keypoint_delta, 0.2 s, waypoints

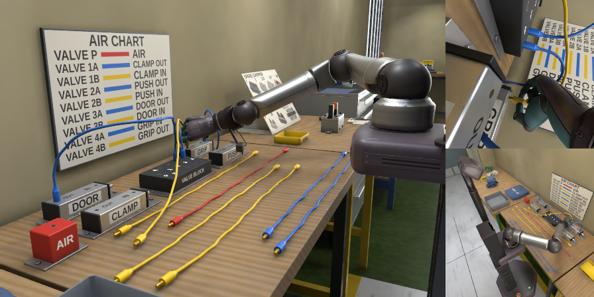R -133 295 1317, -56 45 70, -79 -4 -61, 2, tips 16 35 106, 19 59 108, 7 45 62, -10 43 56, -22 42 51. Base. Camera 366, 0 24 97, 100 2 0

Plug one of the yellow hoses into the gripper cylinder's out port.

R500506501497500497505501502t503516491i503483489m500500500r500499500l501500500 B500500500
